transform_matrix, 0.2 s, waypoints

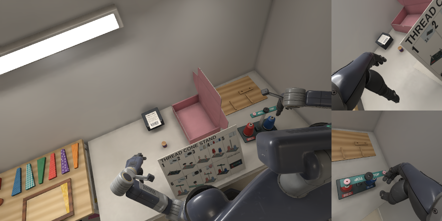R 326 -334 277, -7 10 -99, 56 -82 -12, 27, tips 15 26 124, 24 68 125, 7 67 125, -10 40 66, -22 39 60. L 400 380 218, 0 0 -100, -90 43 0, 96, tips 15 12 123, 21 -106 124, 4 -106 125, -13 -107 122, -28 -104 102. Base. Camera 16 249 1151, 56 -10 -82, -41 -89 -18
right matrix: 0.823 0.564 -0.070 0.326 0.568 -0.817 0.098 -0.334 -0.001 -0.120 -0.993 0.277; gripper: 0.027; thumb: 0.015 0.026 0.124; index: 0.024 0.068 0.125; middle: 0.007 0.067 0.125; ring: -0.010 0.040 0.066; little: -0.022 0.039 0.060
left matrix: -0.431 -0.903 0.000 0.400 -0.903 0.431 0.000 0.380 0.000 0.000 -1.000 0.218; gripper: 0.096; thumb: 0.015 0.012 0.123; index: 0.021 -0.106 0.124; middle: 0.004 -0.106 0.125; ring: -0.013 -0.107 0.122; little: -0.028 -0.104 0.102
base: 0.000 0.000 0.000

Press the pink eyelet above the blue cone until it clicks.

right matrix: 0.860 0.504 -0.076 0.323 0.510 -0.852 0.118 -0.329 -0.005 -0.140 -0.990 0.278; index: 0.024 0.067 0.125; little: -0.021 0.039 0.060
